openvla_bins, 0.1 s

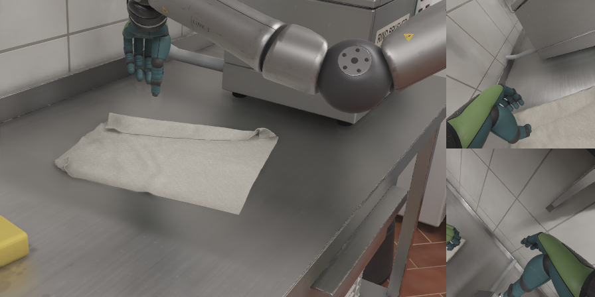R -31 -456 1159, -7 91 42, -96 -17 21, 96, tips 15 -12 123, 21 106 124, 4 106 125, -13 107 122, -28 104 102. L -118 -116 1074, -7 90 43, 11 44 -89, 42, tips 15 -18 124, 21 -75 125, 4 -75 125, -13 -76 121, -28 -78 109. Camera 1313, 7 -91 -42

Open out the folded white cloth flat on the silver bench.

128 128 128 128 128 128 255 128 128 128 128 128 128 128 128 128 128 128 128 128 128 128 113 132 129 129 125 126 110 128 128 128 128 128 128 128 128 128 128 128 128 128 128 128
